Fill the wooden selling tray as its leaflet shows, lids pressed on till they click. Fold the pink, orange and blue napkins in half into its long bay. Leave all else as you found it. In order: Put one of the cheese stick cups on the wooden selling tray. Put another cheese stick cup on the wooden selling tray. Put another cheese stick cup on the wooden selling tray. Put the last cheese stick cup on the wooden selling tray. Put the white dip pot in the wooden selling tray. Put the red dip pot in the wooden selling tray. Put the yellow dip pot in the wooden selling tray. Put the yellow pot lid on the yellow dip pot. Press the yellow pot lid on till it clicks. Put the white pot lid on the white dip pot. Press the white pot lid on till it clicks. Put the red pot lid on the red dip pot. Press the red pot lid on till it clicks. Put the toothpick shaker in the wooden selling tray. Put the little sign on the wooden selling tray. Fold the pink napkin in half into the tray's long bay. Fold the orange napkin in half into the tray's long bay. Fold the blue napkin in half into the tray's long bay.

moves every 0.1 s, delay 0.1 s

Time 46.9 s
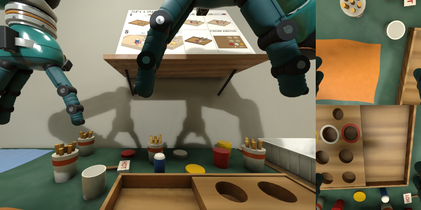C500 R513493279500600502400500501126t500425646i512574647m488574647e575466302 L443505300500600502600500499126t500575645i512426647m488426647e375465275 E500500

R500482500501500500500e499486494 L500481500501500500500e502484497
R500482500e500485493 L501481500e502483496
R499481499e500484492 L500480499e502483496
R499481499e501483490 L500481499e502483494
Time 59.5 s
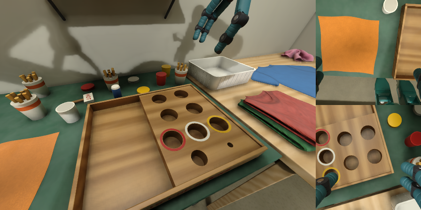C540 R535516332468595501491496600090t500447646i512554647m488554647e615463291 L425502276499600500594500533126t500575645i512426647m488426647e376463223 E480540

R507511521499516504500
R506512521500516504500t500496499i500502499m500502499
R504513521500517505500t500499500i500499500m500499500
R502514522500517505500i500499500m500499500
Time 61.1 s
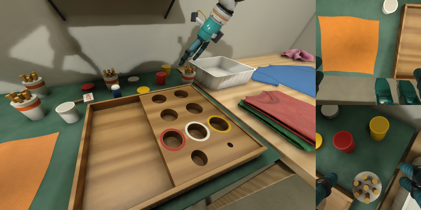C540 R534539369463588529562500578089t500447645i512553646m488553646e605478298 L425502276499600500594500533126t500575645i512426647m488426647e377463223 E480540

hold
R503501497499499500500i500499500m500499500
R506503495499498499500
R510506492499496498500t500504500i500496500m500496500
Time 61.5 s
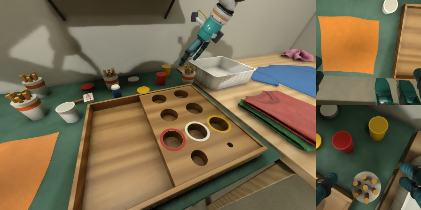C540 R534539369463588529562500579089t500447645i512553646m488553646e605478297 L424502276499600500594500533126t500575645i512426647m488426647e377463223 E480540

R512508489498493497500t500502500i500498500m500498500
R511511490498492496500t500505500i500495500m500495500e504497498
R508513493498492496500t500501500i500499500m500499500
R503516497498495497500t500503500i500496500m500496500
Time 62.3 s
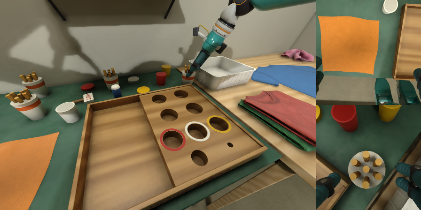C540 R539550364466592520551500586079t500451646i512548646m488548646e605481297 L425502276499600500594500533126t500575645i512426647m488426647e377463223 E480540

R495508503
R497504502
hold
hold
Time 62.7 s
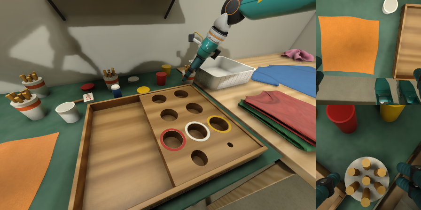C540 R536554366466592520551500586081t500450646i512548646m488548646e602484298 L425502276499600500594500533126t500575645i512426647m488426647e377463223 E480540

hold
Rt500505500i500495500m500495500
hold
Ri500495500m500495500
Rt500503500i500495500m500495500
Ri500495500m500495500
Rt500502500i500495500m500495500
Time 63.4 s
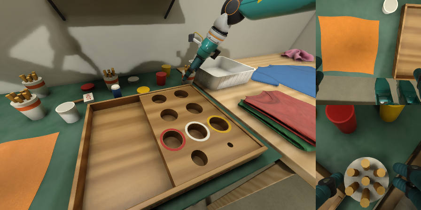C540 R536554366466592520551500586070t500455646i512542646m488542646e602483298 L424502276499600500594500533126t500575645i512426647m488426647e377463223 E480540

Rt500504500i500495500m500495500
Rt500505500i500495500m500495500
Rt500505500i500495500m500495500
Rt500505500i500495500m500495500
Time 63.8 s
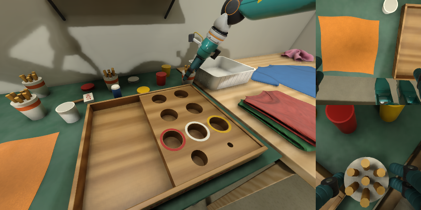C540 R536554366466592520551500586060t500460646i512537646m488537646e602483298 L425502276499600500594500533126t500575645i512426647m488426647e377463223 E480540

Rt500505500i500495500m500495500
Rt500505500i500495500m500495500
Rt500505500i500495500m500495500
Rt500501500i500499500m500499500
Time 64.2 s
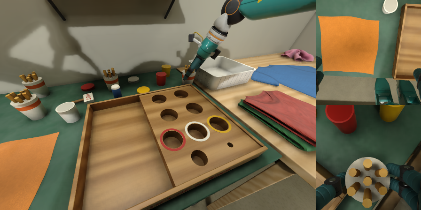C540 R536554366466592520551500586050t500464646i512532647m488532647e602483298 L425502276499600500594500533126t500575645i512426647m488426647e377463223 E480540

Rt500504499i500498500m500498500
Rt500508498i500496499m500496499
hold
Ri500494499m500494499
hold
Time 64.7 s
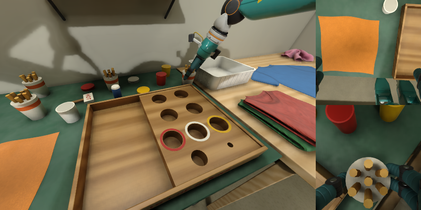C540 R536554366466592520551500586049t500466645i512531646m488532646e602483298 L425502276499600500594500533126t500575645i512426647m488426647e377463223 E480540

hold
R500497500
R500492500
R500485499
R500480498
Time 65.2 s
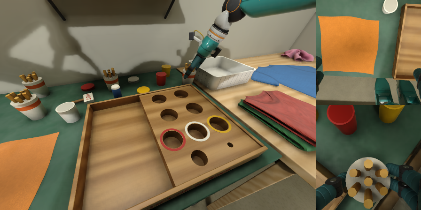C540 R537552366466592520551500586049t500465645i512531646m488532646e602483298 L425502276499600500594500533126t500575645i512426647m488426647e377463223 E480540

R499476496
R497476492
R494480485
R491485480
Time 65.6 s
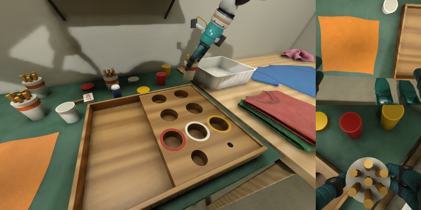C540 R535541362466592521551499586049t500465645i512531646m488532646e606477297 L424502276499600500594500533126t500575645i512426647m488426647e377463223 E480540

R489492476
R489498474
R489501472
R489501472
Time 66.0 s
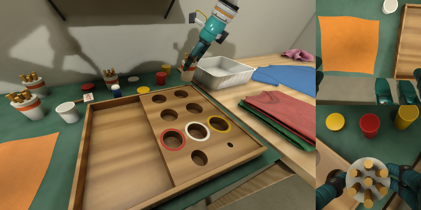C540 R530539351466592521551499586049t500465645i512531646m488532646e609475295 L424502276500600500594500533126t500575645i512426647m488426647e377463223 E480540

R488501473
R489502474
R491506478
R492509482
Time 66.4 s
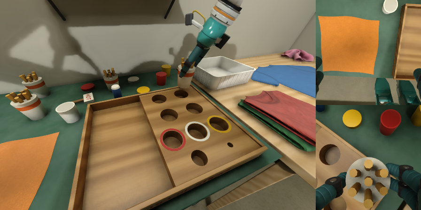C540 R526540342466592521551499586049t500465645i512531646m488532646e610475295 L424502276499600500594500533126t500575645i512426647m488426647e377463223 E480540

R494508487
R496505493
R498503497
hold
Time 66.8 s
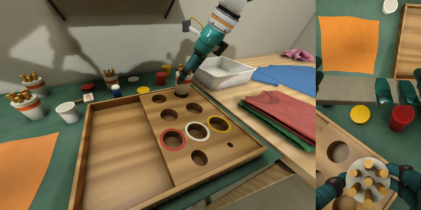C540 R523543337466592521551499586049t500465645i512531646m488532646e610476294 L425502276499600500594500533126t500575645i512426647m488426647e377463223 E480540

hold
hold
R500502500
R500504500
R500507500
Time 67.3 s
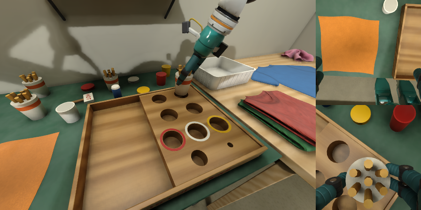C540 R523544337466592521551499586049t500465645i512531646m488532646e610477294 L424502276499600500594500533126t500575645i512426647m488426647e377463223 E480540

R500510500
R500512500
R500512500
R500511500
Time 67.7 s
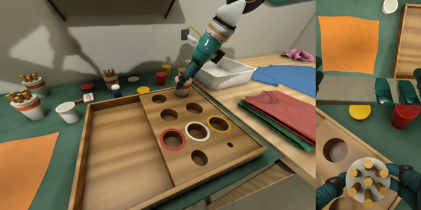C540 R523548337466592521551499586049t500465645i512531646m488532646e609479294 L425502276499600500594500533126t500575645i512426647m488426647e377463223 E480540

R500510500
R500508500
R500505500
hold
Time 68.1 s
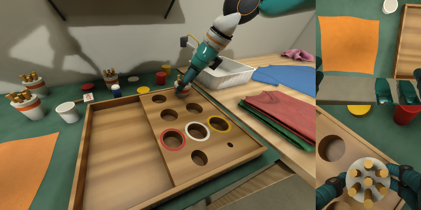C540 R523552337466592521551499586049t500465645i512531646m488532646e609482294 L425502276499600500594500533126t500575645i512426647m488426647e377463223 E480540

hold
Rt500505499i500496499m500496499
Rt500502500i500499500m500498500
Rt500499500i500501500m500501500
Rt500498500i500502500m500502500
R500501500t500497500i500504500m500504500
Rt500496500i500505500m500505500
Rt500491500i500511500m500510500
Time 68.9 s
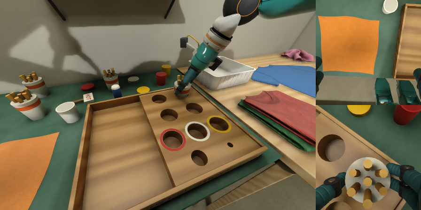C540 R523552337466592521551499586053t500463645i512533646m488533647e609482294 L424502276499600500594500533126t500575645i512426647m488426647e377463223 E480540

Rt500493500i500509500m500509500
hold
hold
hold
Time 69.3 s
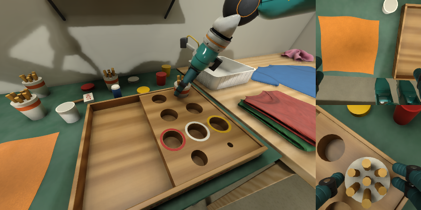C540 R523552337466592521551499586070t500455645i512543647m488543647e609482294 L425502276499600500594500533126t500575645i512426647m488426647e377463223 E480540

hold
R503496499i500501500m500501500
R506490498t500498500i500502500m500502500
R508481497
R507474495t500496500i500504500m500504500
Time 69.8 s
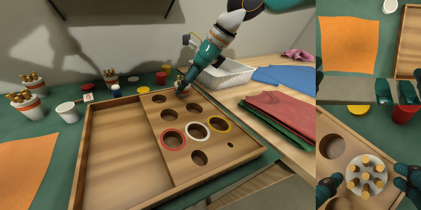C540 R525549336466592521551499586073t500454645i512544646m488544647e610480294 L425502276499600500594500533126t500575645i512426647m488426647e377463223 E480540

R500468495m500503500
R491466495t500497500i500504500m500504500
R480476496500503501500t500498500
R472490496501507503500t500498500i500503500m500503500
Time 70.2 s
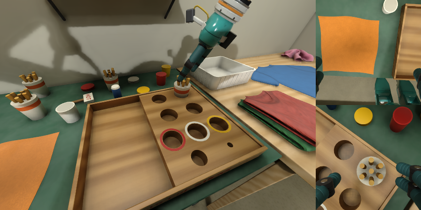C540 R524536334466592522552499586080t500451645i512548647m488548647e612474293 L424502276499600500594500533126t500575645i512426647m488426647e376463223 E480540

R464499495502508503500t500498500e477510515
R459501496503509503500t500498500e471512517
R456501498504510504500
R455500499504510504500i500501500m500501500
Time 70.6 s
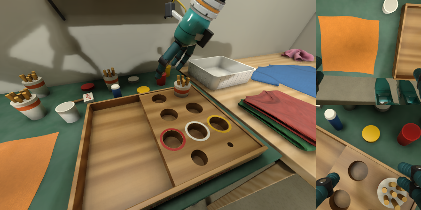C540 R507535333465589529562499578084t500449645i512550647m488550647e602477299 L424502276499600500594500533126t500575645i512426647m488426647e376463223 E480540

R456502500503509503500t500499500
R457502502503509503500
R460502505502508503500
R463502508502507502500
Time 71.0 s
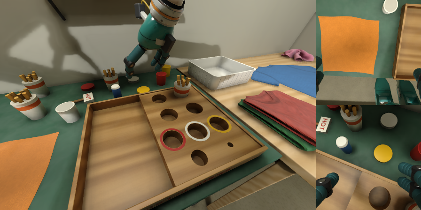C540 R489535334465586538573499569085t500448645i512550647m488550647e585484305 L424502276499600500594501533126t500575645i512426647m488426647e376463223 E480540

R464505512502506502500
R464506515502505501500
R464508518501505501500
R465508520501505501500
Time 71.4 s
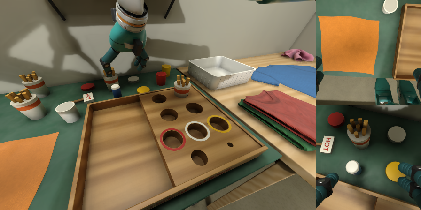C540 R473537340467584543578499562085t500448645i512551647m488551647e568488307 L425502276499600500594501533126t500575645i512426647m488426647e376463223 E480540

R469509520502504501500
R474507518502503501500
R483506514501503501500
R490503509
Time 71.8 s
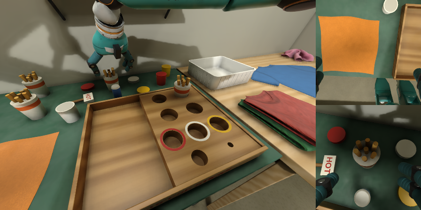C540 R461541348469583546582499557085t500448645i512551647m488551647e552489307 L425502276499600500594500533126t500575645i512426647m488426647e377463223 E480540

R496501504
R498500501
hold
hold
R500502502
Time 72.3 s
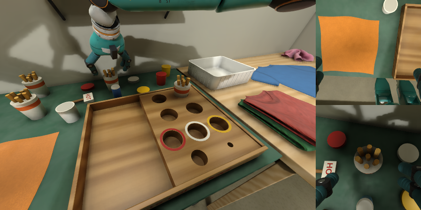C540 R459542350469583547583499556085t500448645i512551647m488551647e549489306 L425502276499600500594500533126t500575645i512426647m488426647e376463223 E480540

R498505504t500501500i500499500m500499500
R496510506
R494514508
R493516510t500505500i500497500m500497500
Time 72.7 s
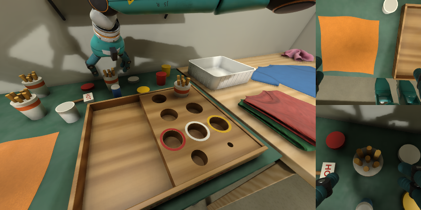C540 R458544352469583547583499556085t500449645i512550647m488550647e547490306 L424502276499600500594500533126t500575645i512426647m488426647e376463223 E480540

R493516511t500502500i500498500m500498500
R493515510t500503500i500497500m500497500
R494514509t500498500i500499500m500499500
R495510507t500499500i500501500m500501500
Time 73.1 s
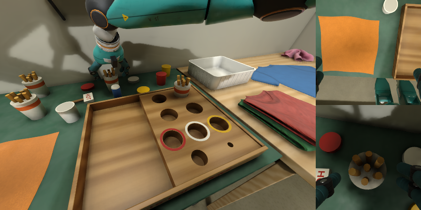C540 R455551356469583546583499556080t500451645i512548647m488548647e542492303 L425502276499600500594500533126t500575645i512426647m488426647e376463223 E480540

R497507505i500501500m500501500
hold
R500501500500501500500
hold
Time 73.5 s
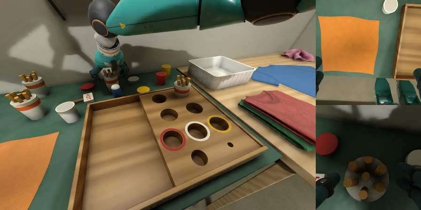C540 R454554358469583546583499556081t500450645i512548647m488548647e539493302 L425502276499600500594500533126t500575645i512426647m488426647e376463223 E480540

hold
Rt500505500i500496500m500496500
Ri500495500m500495500
Rt500505500i500495500m500495500
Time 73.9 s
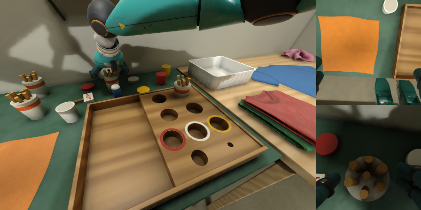C540 R454554358470583547583499556075t500453645i512546647m488546647e539493302 L425502276499600500594500533126t500575645i512426647m488426647e376463223 E480540

Ri500495500m500495500
Rt500502500i500495500m500495500
Rt500503500i500495500m500495500
Rt500505500i500495500m500495500
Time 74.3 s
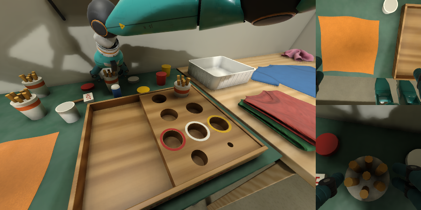C540 R454554358470583547583499556067t500456645i512540647m488540647e539493302 L425502276499600500594500533126t500575645i512426647m488426647e376463223 E480540

Rt500505500i500495500m500495500
Rt500505500i500495500m500495500
Rt500505500i500495500m500495500
Rt500505500i500495500m500495500
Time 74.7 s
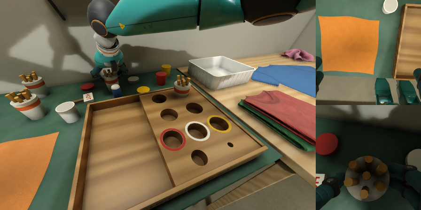C540 R454554358470583547583499556057t500461645i512536647m488536647e539493302 L425502276499600500594500533126t500575645i512426647m488426647e376463223 E480540

Rt500505500i500495500m500495500
Rt500505500i500495500m500495500
Rt500502500i500499500m500499500
Rt500505499i500497499m500497499
Rt500507499i500495499m500495499
hold
Rt500507499i500494499m500494499
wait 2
R501496500
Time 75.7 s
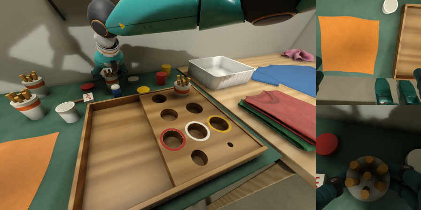C540 R454554358470583547583499556049t500465646i512532646m488532647e539493302 L425502276499600500594500533126t500575645i512426647m488426647e376463223 E480540

R502492500
R507487499
R513485498
R522486497
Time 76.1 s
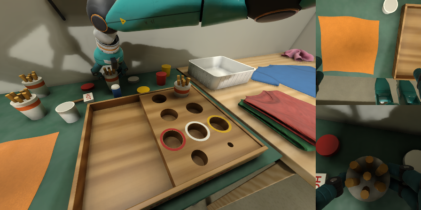C540 R456550358470583547583499556049t500465646i512532646m488532646e543491304 L424502276500600500594500533126t500575645i512426647m488426647e376463223 E480540

R530488495
R535491494
R536492493
R534492489499497500500
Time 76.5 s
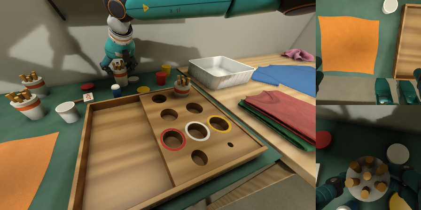C540 R467545356469583547583499556049t500465646i512532646m488532646e555490307 L425502276500600500594500533126t500575645i512426647m488426647e376463223 E480540

R530491486499494500500
R528492483500492500500
R528492480500491500500
R527493477499491499500
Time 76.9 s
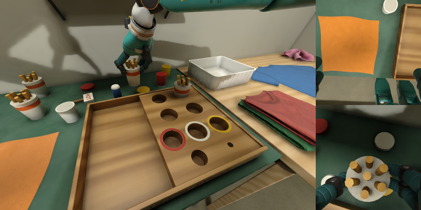C540 R480542350466583545579499562049t500465646i512532646m488532646e572488307 L424502276500600500594500533126t500575645i512426647m488426647e376463223 E480540

R526495476499490500500
R525498475500490500500
R524499475500491500500
R523500473499491500500
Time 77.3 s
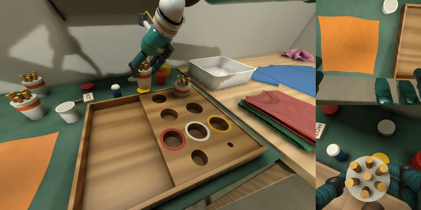C540 R491539339460583539569499572049t500465646i512532646m488532646e588486304 L425502276500600500594500533126t500575645i512426647m488426647e376463223 E480540

R523501471499490500500
R522501470500490500500
R522500471500490500500
R523500475500490500500
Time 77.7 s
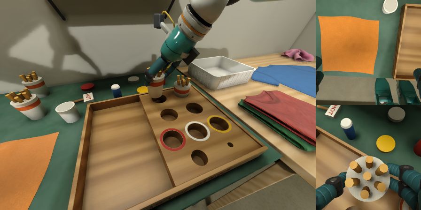C540 R501539327455583533558499581049t500465646i512532646m488532646e601483299 L425502276500600500594500533126t500575645i512426647m488426647e376463223 E480540

R524500480499491500500
R527501485499495499500
R530501490500498499500
R533502494500499500500
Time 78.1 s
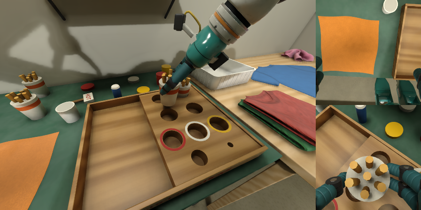C540 R513540317452583527548499588049t500465646i512532646m488532646e615476290 L424502276500600500594500533126t500575645i512426647m488426647e376463223 E480540

R535503498
R532505502
R526506504
R518506504
